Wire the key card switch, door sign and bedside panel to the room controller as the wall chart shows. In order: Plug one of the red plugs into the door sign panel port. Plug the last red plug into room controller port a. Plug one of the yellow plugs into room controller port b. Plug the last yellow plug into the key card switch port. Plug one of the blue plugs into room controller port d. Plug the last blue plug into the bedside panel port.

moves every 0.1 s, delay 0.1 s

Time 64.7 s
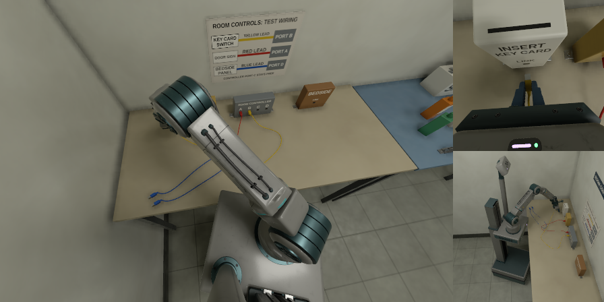C559 R434675392493591542599500516013e477562315 E511560

R498499509
R499500507
R499500506
R499500506
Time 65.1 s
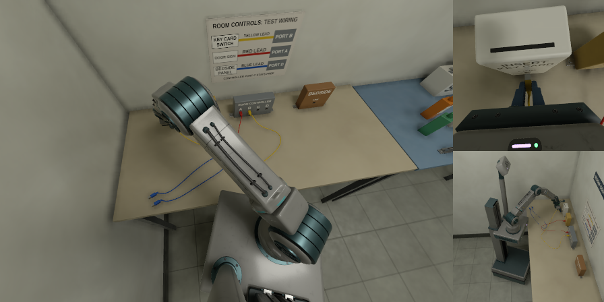C559 R433675396493591542599500516013e478565318 E511560

R499500506
R499501506
R499500505
hold
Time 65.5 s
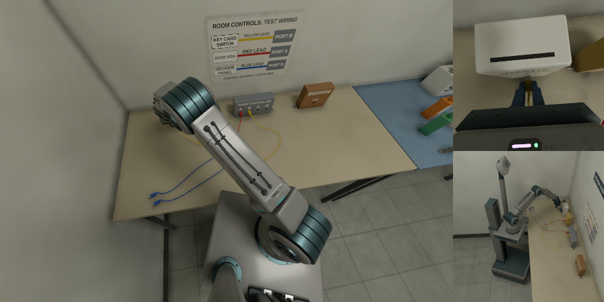C559 R433675398493591541599500516013e478566319 E511560

hold
R499501505
R498501508501500500500
R498501510
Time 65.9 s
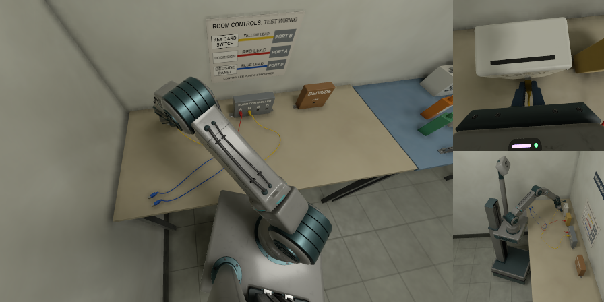C559 R433675399493591541599500516013e478566320 E511560

R497502511502500501500
R497502512
R497502510503499501500
R497502510504499501500
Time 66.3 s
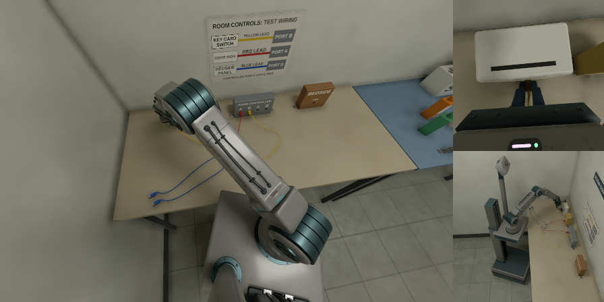C559 R432675400494591541599500515013e478568321 E511560

R497502510506500502500
hold
hold
hold
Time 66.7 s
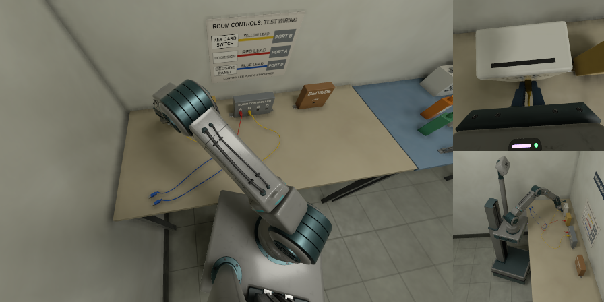C559 R432675400493590544599500515013e477567320 E511560

R498501507502500501500
R498501504500500500500
R499500501499500500500
R500500499498500500500
R500500499
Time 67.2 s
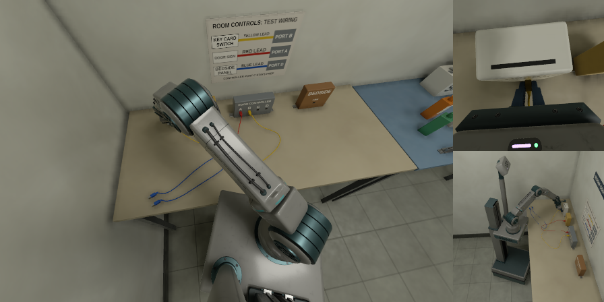C559 R432675399493590543599500515013e478567320 E511560

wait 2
R500500499
hold
R500500500
R500500501500499500513
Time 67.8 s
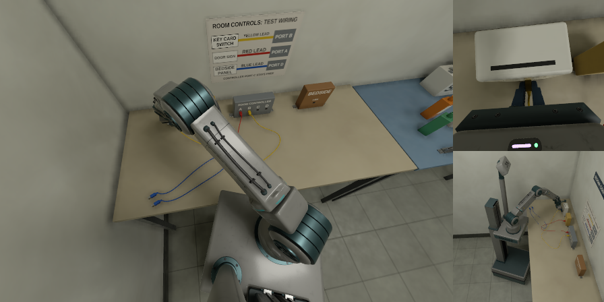C559 R432675399493590542599500515013e478567320 E511560

hold
R501500501500500500500
hold
R501498500
R501489495
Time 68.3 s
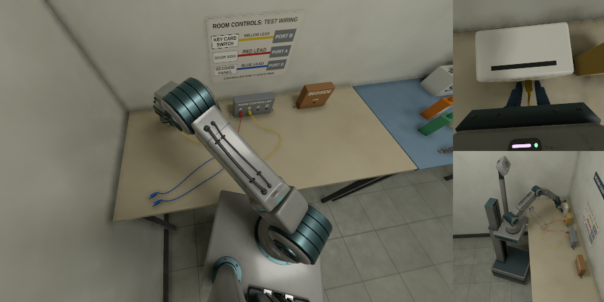C559 R432675400493590542599500516026e478567320 E511560

R501479489500499500491
R499470476500493500500
R497467464500485500500
R494473456500478500500
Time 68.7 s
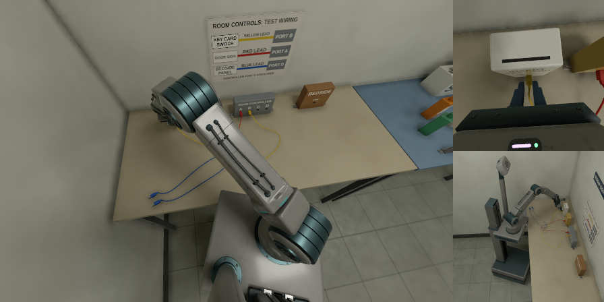C559 R433668395491590542598500520017e481559316 E511560

R492482454499473500500
R490488454499471501500
R490489455498471502500
R490490453496471503500
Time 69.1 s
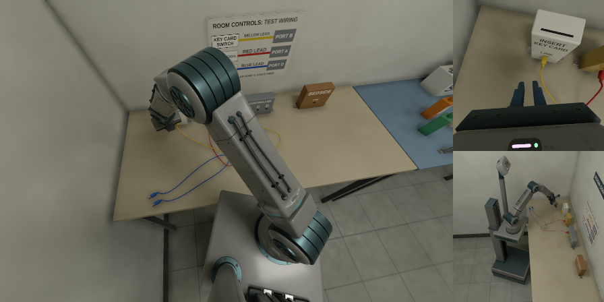C559 R429659376477590536585501553017e490545311 E511560

R491492454494472504500
R491494455493472505500
R491495454492472505500
R492498454491472505500
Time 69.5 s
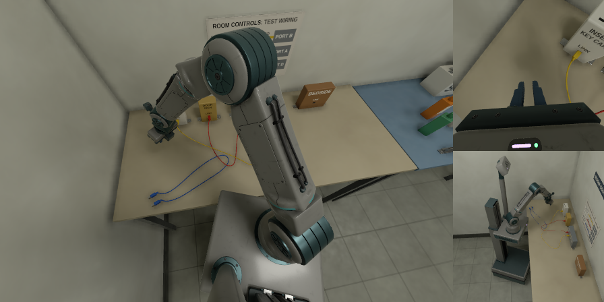C559 R425655357461590517556509582017e505541317 E511560

R493501454491472504500
R493503455491472503500
R494505455490471501500
R495509455490471500500
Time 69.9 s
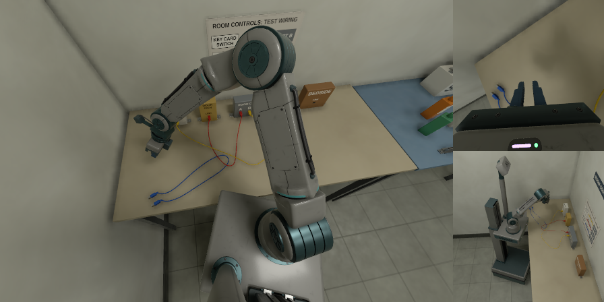C559 R422655337455588490519521596017e517548331 E511560

R496512456490472500500
R496516454491472499500
R497520454491473498500
R497528455492474497500e473544513
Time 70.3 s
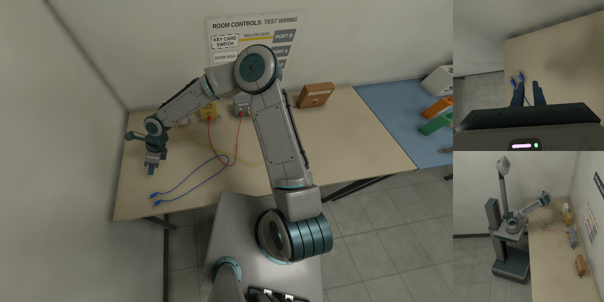C559 R420659319465585461479533592017e516563342 E511560

R498534459494477497500e470544508
R498531469497483498500
R499523480499490499500
R500511491500495500500
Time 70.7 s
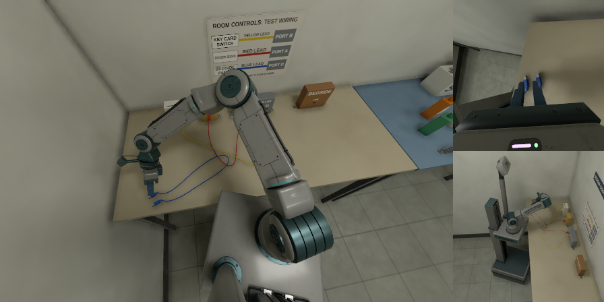C559 R419672302484582445453542577017e505580345 E511560

hold
R500500500
hold
R501501499
R503505497
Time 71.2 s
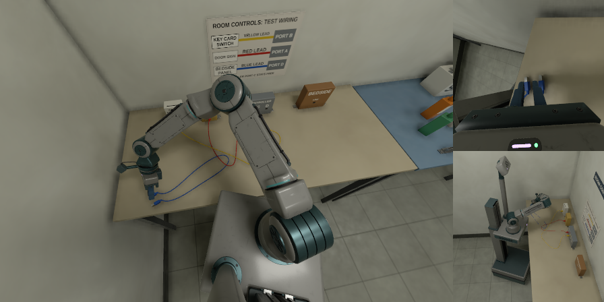C559 R419675300487582445449542575017e502582345 E511560

R505511495
R507514494500501500500
R507515494
R505513496
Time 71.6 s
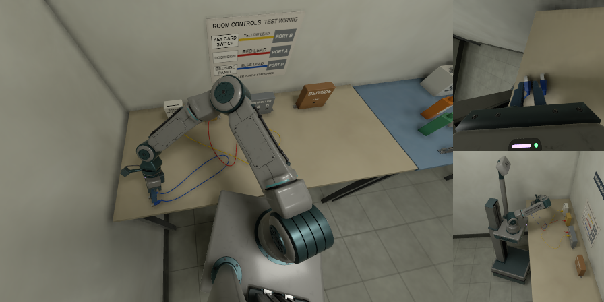C559 R421679298486582445450542576017e502583345 E511560

R502511498
R501507499
R502506497
R503506495
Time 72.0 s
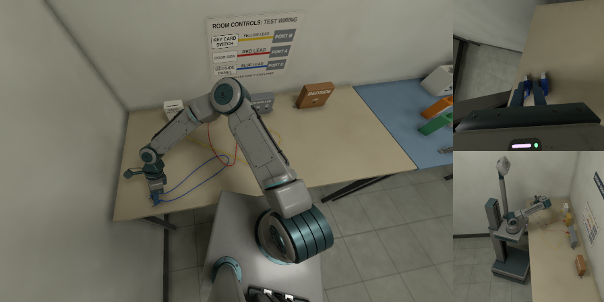C559 R421682297486582444450542575017e501585346 E511560

R504506495
R503506496
R502505497500500500495
hold
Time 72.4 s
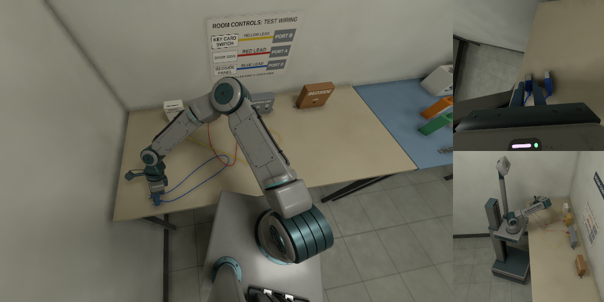C559 R423682295486582444450542575015e502585345 E511560

R501504498
hold
R501504498501500500500
R502503497507500504500
R503502496513500508500
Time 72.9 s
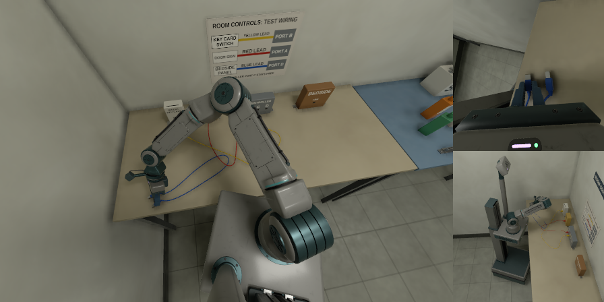C559 R423682295485582445450542576013e502584345 E511560

R503502496516500510500
R502502497516500511500
R502502498516499511500
R502503498516499510500
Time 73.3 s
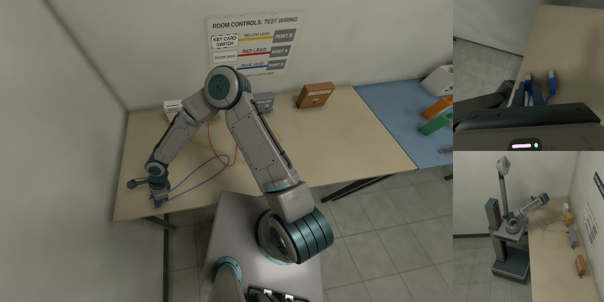C559 R423683294473589463446518582014e498569337 E511560

R501503498510500507500
R500505499
hold
R500505501
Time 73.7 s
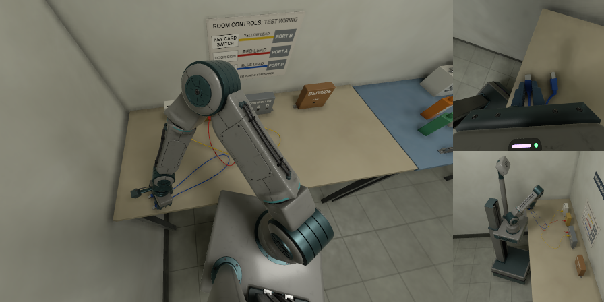C559 R424684293464590476444500583014e490557324 E511560

hold
R500504501501500499493
R500504501501500499493
R500504501500500499493
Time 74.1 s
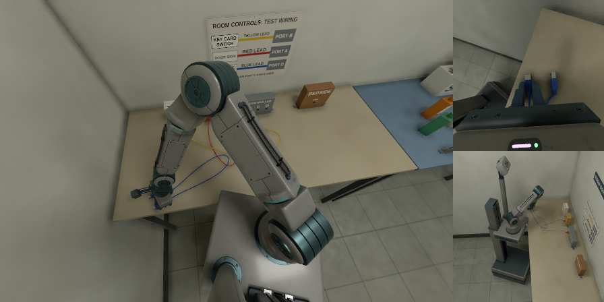C559 R424684293464590476444500583013e490557323 E511560

hold
hold
R500493501
R501482502500501499500
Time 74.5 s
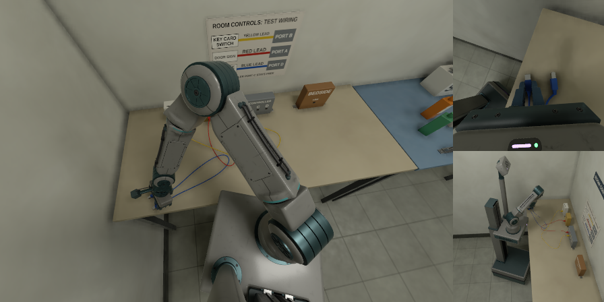C559 R424684293464590476444500583013e490558324 E511560

R504470504500502500500
R510465507500505500500
R522468518500510499500
R535475528500516499500
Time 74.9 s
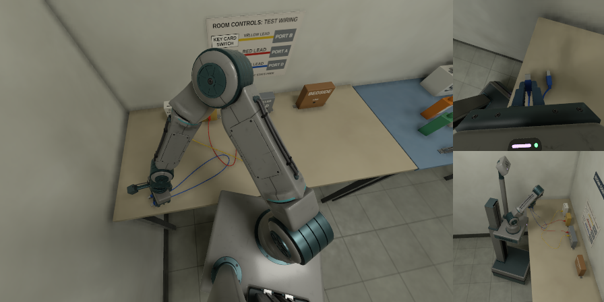C559 R426674294464590477447500585013e498550323 E511560

R544484536500519499500
R549491539501521499500
R550497541501521498500
R551499541500521498500
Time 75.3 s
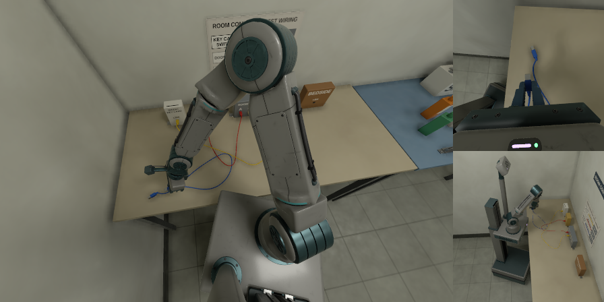C559 R443666308460591488471500596013e514539319 E511560

R552500541500521498500
R552500541500521498500
R551500540500521498500
R551500540500521499500
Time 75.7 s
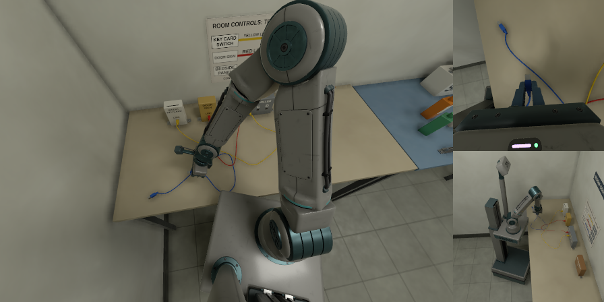C559 R464666325461592500501501600013e528534318 E511560

R552501540500521499500
R552501541500521499500
R551501541500521499500
R552501541501521500500
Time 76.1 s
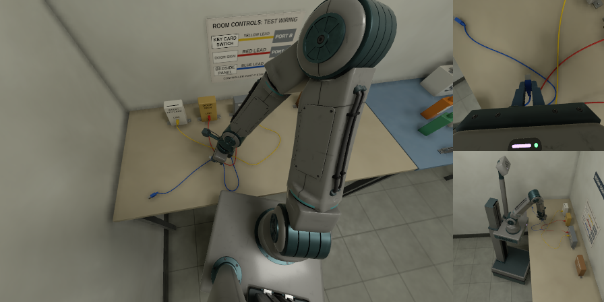C559 R486666342464592511531501595013e542532318 E511560

R552501541501521500500
R552501540501521500500
R552501540501521500500
R552501540501522501500
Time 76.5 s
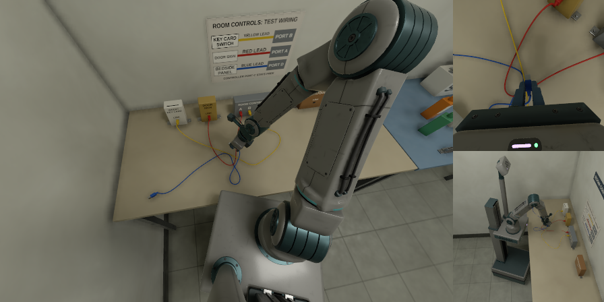C559 R508666359469592522558500581013e555534318 E511560

R552501541501522501500
R552501541501521501500
R553501540501521500500
R553502540502521500500
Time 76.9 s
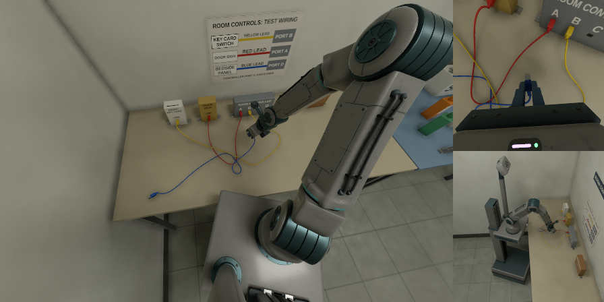C559 R530667376476592532581501559013e565537318 E511560

R551503542502521500500
R547505544502521500500
R537510546501519500500
R523515545501515500500
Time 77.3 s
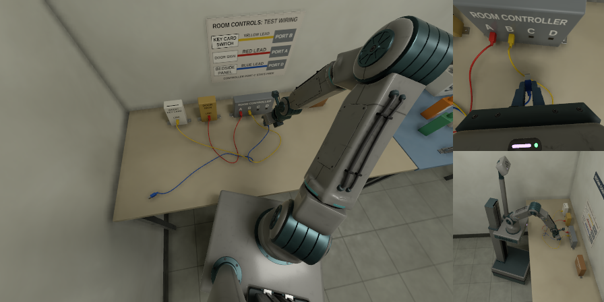C559 R552668393486591539595501532013e570542322 E511560

R510515537501510500500
R501512526501506499500
R498506513
R497502504500501500500
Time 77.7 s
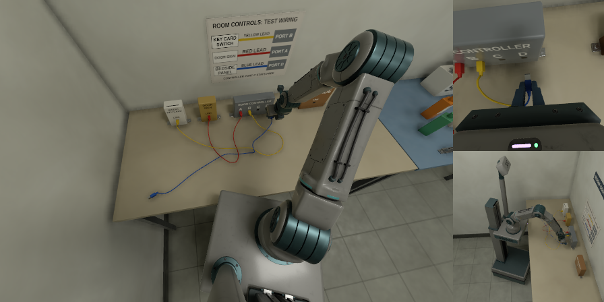C559 R558674409493591542599501516013e567550332 E511560

hold
hold
R498500505
R497500510
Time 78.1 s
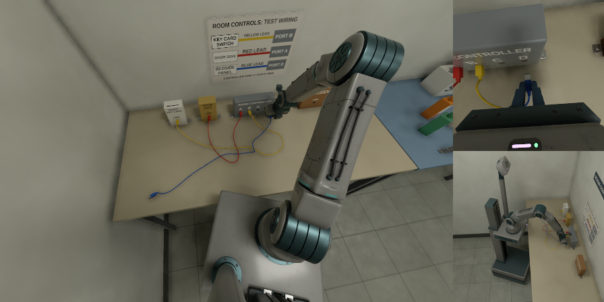C559 R557675410493591542599501515013e566551333 E511560

R496500513
R496500512501499500500
R497499510
R498500507
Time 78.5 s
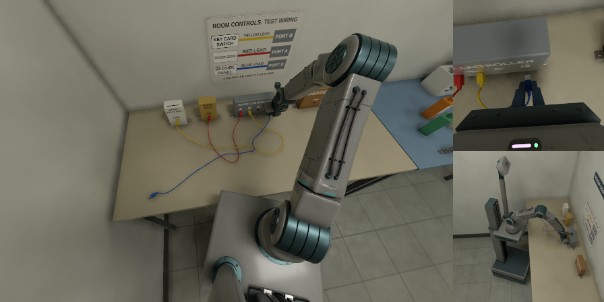C559 R556675414493590542599501516013e566553335 E511560

R499500506
R499500506
R499499506
R499500506
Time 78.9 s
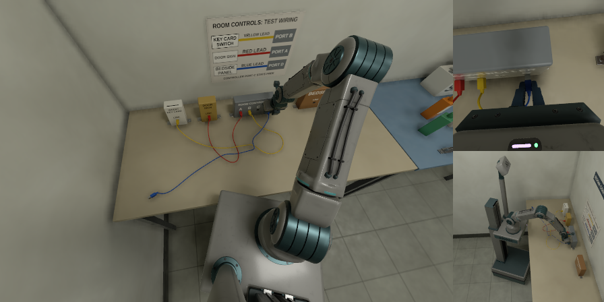C559 R555675417493590543599501516013e566554336 E511560

hold
hold
hold
R499500505
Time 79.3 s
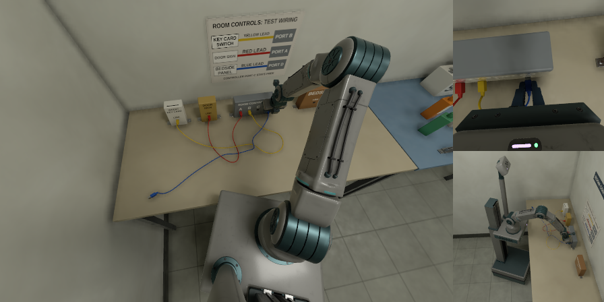C559 R555674419493590542599501516013e565555336 E511560

R499500507
R499501509
R498501511502501500500
R498501511503501500500
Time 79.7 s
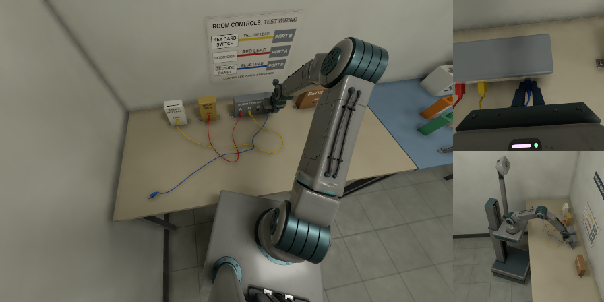C559 R555674420493591542599501516013e565556337 E511560

R499501509503500500500
R499501510504500501500
R499501510506500501500
hold
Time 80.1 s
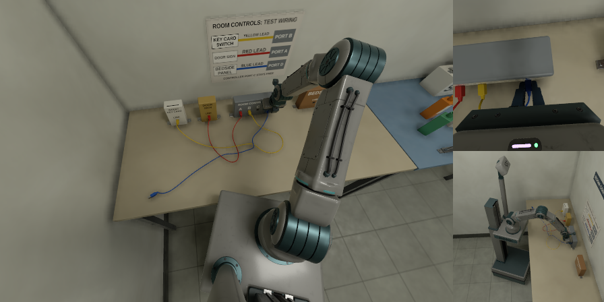C559 R555675421493590543599501515013e565556338 E511560

hold
hold
R499500507502500500500
R500500504500500500500
R500500501499500500500
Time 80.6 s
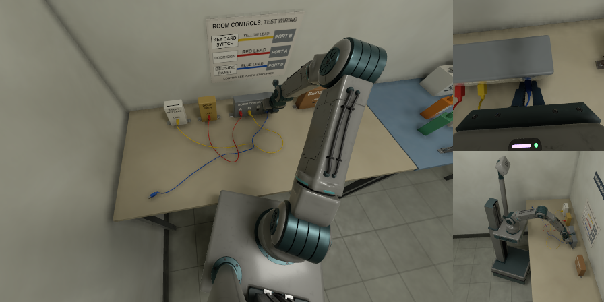C559 R555675421493589544599500515013e565556338 E511560

R501499499499500500500
R501499498499500500500
hold
hold
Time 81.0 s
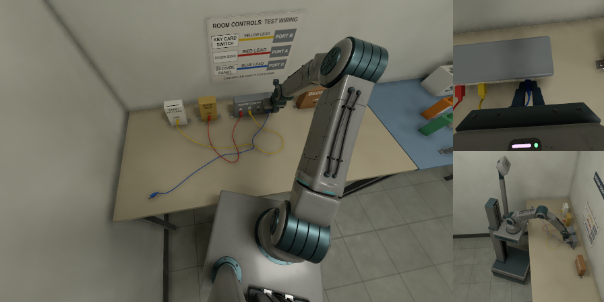C559 R555674420493590543599501515013e565555336 E511560

R500499500
R500499501500500500513
hold
hold
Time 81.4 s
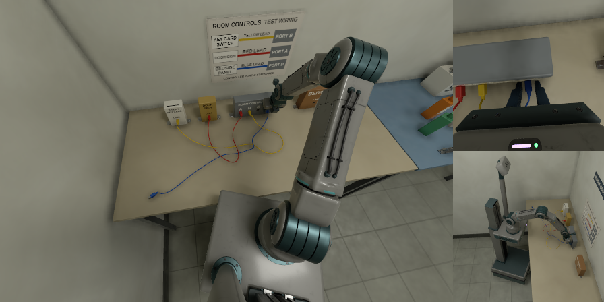C559 R555674420493590543599501515026e565556337 E511560

hold
R500499499
R501490495
R500480489500499500491
R490473477500495500500
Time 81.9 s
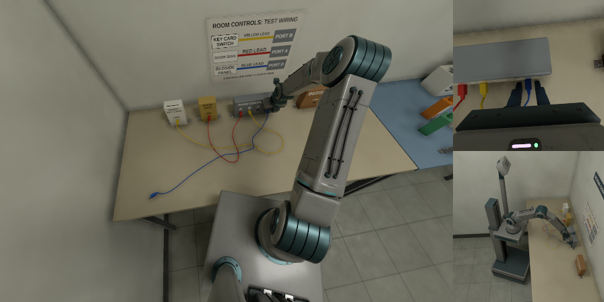C559 R555672419493590542599501515025e565554335 E511560

R477474466499490500500
R464483460499484499500
R454494457499480499500
R449501456499478500500
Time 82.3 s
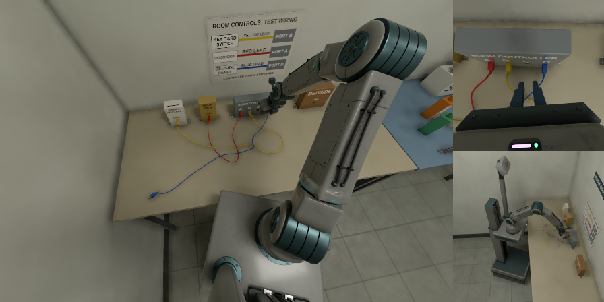C559 R544663405487591540595500532017e565544326 E511560

R448501456499478500500
R449501456499478499500
R448501456499478498500
R449501456501478497500
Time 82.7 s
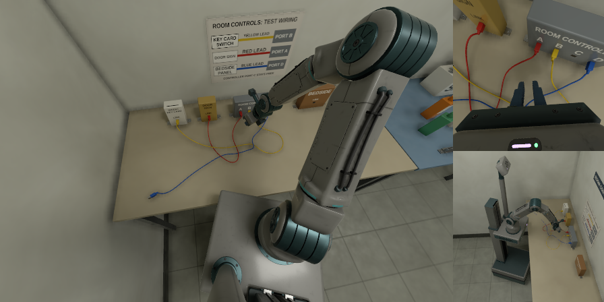C559 R522663386476591533580499560017e561538322 E511560

R450501457503478496500
R450501457504478495500
R449501457505478495500
R450501457505478496500
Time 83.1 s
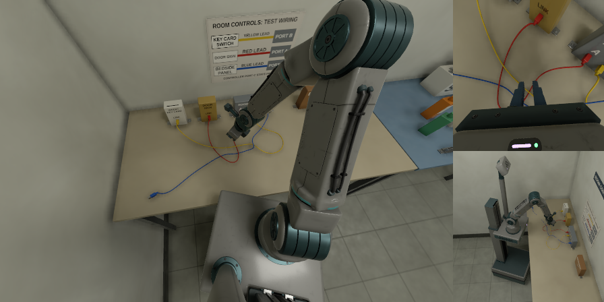C559 R501664368472592529556491582017e546533319 E511560

R450501457506478497500
R450502457506478498500
R449502457506478499500
R449502457506478499500
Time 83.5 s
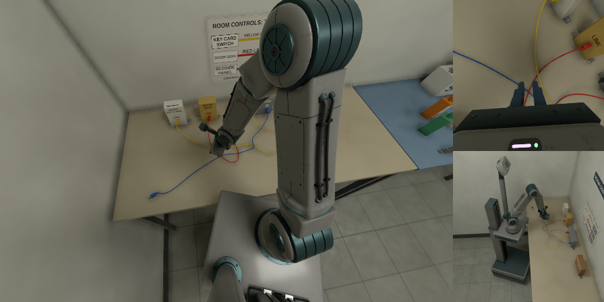C559 R480665350467590527527482594017e524530311 E511560

R449502457507478500500
R449502456507478501500
R449503456507478501500
R449503456506478502500e464506474
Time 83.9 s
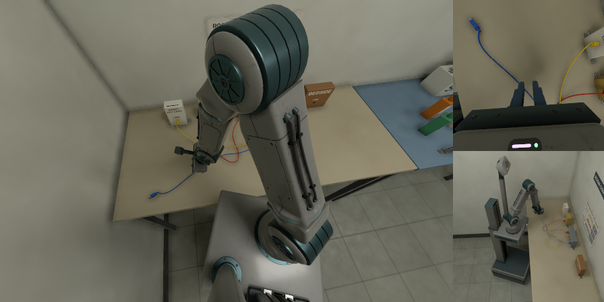C559 R459665332459588524497472596017e506530301 E511560

R449503456506478502500e467507475
R449503456506478503500
R450506456506478503500
R453512459505479503500
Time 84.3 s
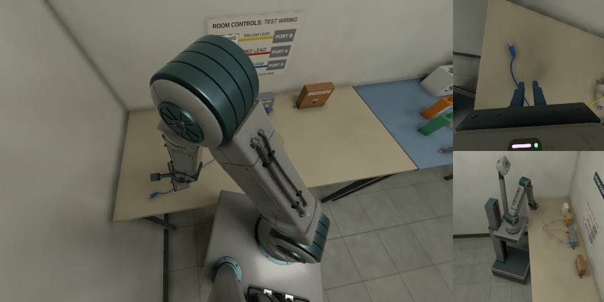C559 R437667314449584517468463587017e492533291 E511560

R458517463503481503500
R469518472502486502500
R481515482501491501500
R491509491
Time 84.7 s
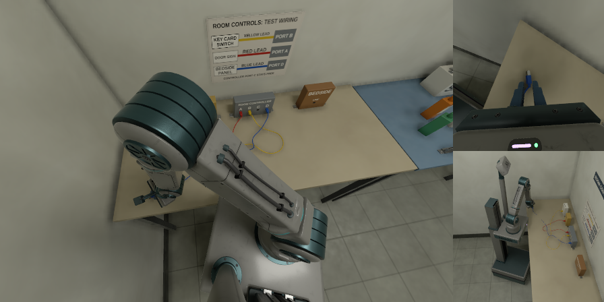C559 R421674300444582508450458575017e480541287 E511560

hold
hold
R501499499
R500500500
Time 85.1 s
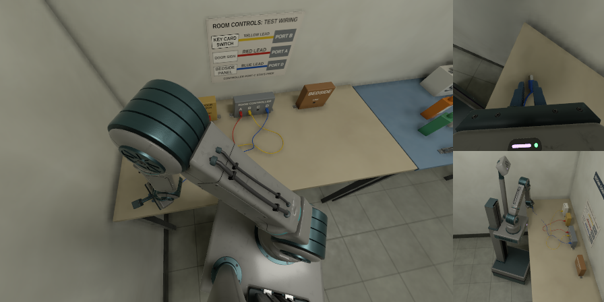C559 R420675299443582507448458574017e478543287 E511560

R498505503
R497511506499500500500
R496514508
R496514508
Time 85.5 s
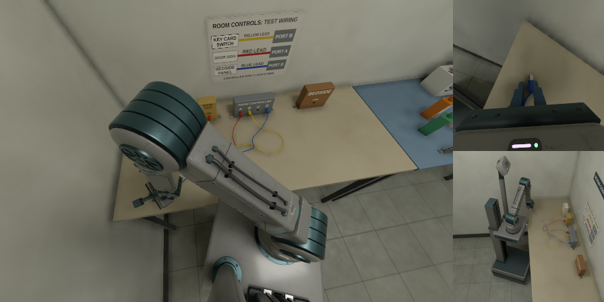C559 R419678300443582507448458575017e476545288 E511560

R497513504
R499511501
R499506502
R498505503
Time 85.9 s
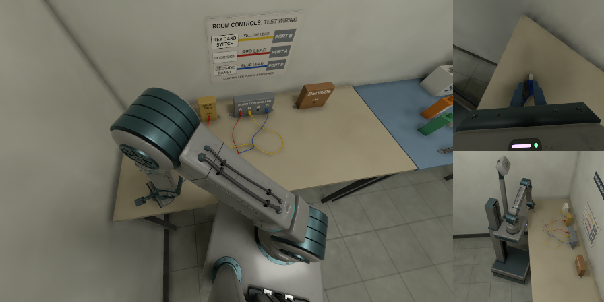C559 R417682302443582507449458575017e473549291 E511560

R497506504
R497506504
R498506503
R499506502499500499494
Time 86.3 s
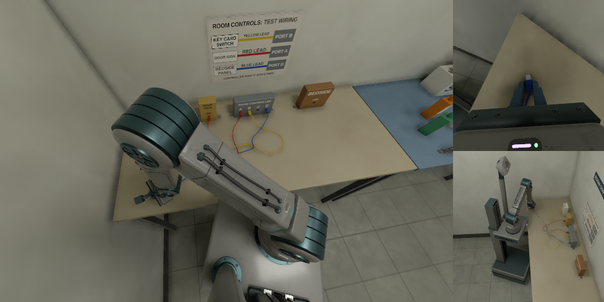C559 R416683304443582507449457575016e473550292 E511560

hold
hold
hold
R499505501499500499497
